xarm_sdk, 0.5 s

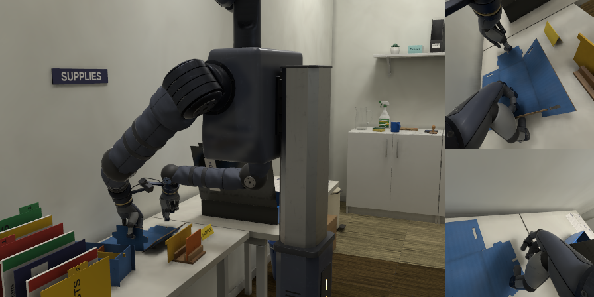R 553 -301 32, -4 5 -100, 67 -74 -6, 20, tips 17 22 107, 17 71 108, 6 43 74, -10 40 66, -22 39 60. L 516 -81 32, -18 23 -96, -30 91 28, 32, tips 16 -21 107, 20 -35 72, 6 -101 124, -13 -109 121, -21 -39 60. Base. Camera -498 1073 577, 49 -86 -15, -87 -50 -1
right.set_servo_cartesian([553.2, -300.7, 31.5, -176.4, -0.5, 42.1])
right.set_gripper_position(181)
right.move_thumb(16.8, 22.0, 106.5)
right.move_index(17.1, 71.4, 107.5)
right.move_middle(6.2, 43.4, 74.3)
right.move_ring(-9.8, 40.5, 65.9)
right.move_little(-21.5, 39.1, 59.8)
left.set_servo_cartesian([515.9, -80.8, 32.1, 163.9, -5.6, -159.9])
left.set_gripper_position(282)
left.move_thumb(16.4, -21.2, 106.9)
left.move_index(19.9, -35.0, 71.7)
left.move_middle(6.1, -101.1, 124.1)
left.move_ring(-13.4, -109.5, 120.6)
left.move_little(-21.0, -39.1, 59.7)
base.move(0.0, 0.0, 0.0)

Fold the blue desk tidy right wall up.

right.set_servo_cartesian([556.3, -307.1, 7.5, -176.1, 0.1, 35.8])
right.move_thumb(16.7, 21.8, 106.5)
right.move_index(17.1, 71.5, 107.6)
right.move_middle(6.3, 43.4, 74.7)
right.move_ring(-9.9, 40.5, 66.0)
right.move_little(-21.3, 39.1, 60.0)
left.set_servo_cartesian([510.6, -73.0, 15.0, 159.6, -7.1, -159.4])
left.set_gripper_position(297)
left.move_thumb(16.5, -22.4, 106.1)
left.move_index(19.9, -35.0, 71.8)
left.move_middle(7.6, -105.5, 125.7)
left.move_ring(-18.1, -116.4, 118.4)
left.move_little(-21.0, -39.1, 59.9)
